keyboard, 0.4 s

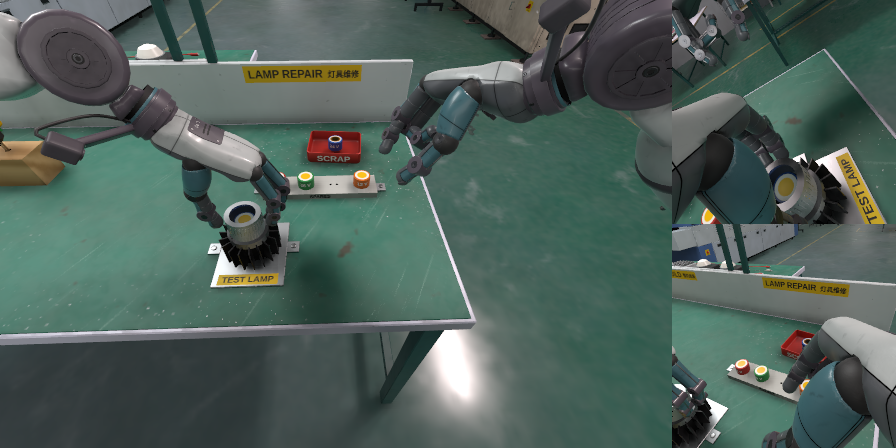R 89 243 347, -57 81 -14, -23 1 97, 31, tips 21 22 153, 21 94 155, 9 54 92. L -148 333 316, -1 100 -1, -99 -1 -15, 66, tips 22 -14 153, 29 -101 155, 6 -101 155. Camera 422, 0 75 67, 100 0 0

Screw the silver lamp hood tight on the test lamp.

L> w1 q22
